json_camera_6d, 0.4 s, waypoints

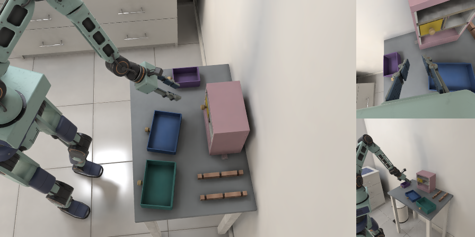R -14 -108 1335, 68 26 69, 10 89 -44, 44. Base. Camera 2073, -1 -44 -90
{"arm": {"position": [-0.014, -0.108, 1.335], "rotation": [0.728, -0.368, -0.578, 0.102, 0.892, -0.440], "gripper": 0.044}, "base": [0.000, 0.000, 0.000]}

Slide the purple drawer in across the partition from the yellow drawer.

{"arm": {"position": [-0.084, -0.197, 1.446], "rotation": [0.663, -0.390, -0.639, 0.088, 0.888, -0.451], "gripper": 0.044}, "base": [0.000, 0.000, 0.000]}
